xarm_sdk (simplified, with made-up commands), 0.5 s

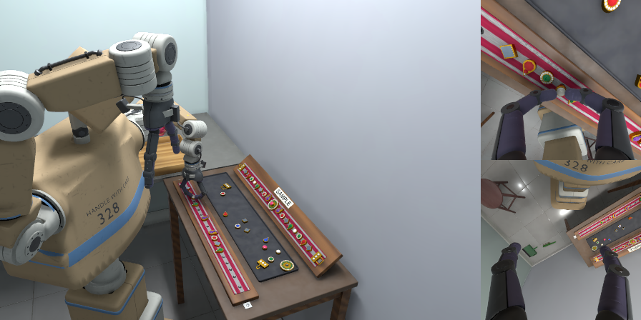R 280 -98 540, 0 0 -100, 0 100 0, 126, tips 0 -74 146, 0 74 147. L 129 480 36, 0 0 -100, 97 -25 0, 11, tips 0 14 130, 0 -13 131. Base. Camera 589 -758 947, -18 85 -49, 97 22 2
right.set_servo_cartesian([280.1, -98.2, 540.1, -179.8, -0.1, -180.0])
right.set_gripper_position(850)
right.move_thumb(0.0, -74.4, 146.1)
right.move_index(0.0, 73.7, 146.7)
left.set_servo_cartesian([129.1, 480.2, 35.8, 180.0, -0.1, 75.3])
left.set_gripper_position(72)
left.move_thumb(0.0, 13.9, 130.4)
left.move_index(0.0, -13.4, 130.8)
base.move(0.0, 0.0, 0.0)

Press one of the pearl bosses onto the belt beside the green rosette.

right.set_servo_cartesian([279.4, -98.4, 540.3, -179.9, -0.1, -180.0])
left.set_servo_cartesian([129.7, 478.1, 30.4, 179.9, 0.0, 75.2])
left.set_gripper_position(0)
left.move_thumb(0.0, 3.9, 124.4)
left.move_index(0.0, 2.1, 121.8)
base.move(0.1, 0.0, 0.0)
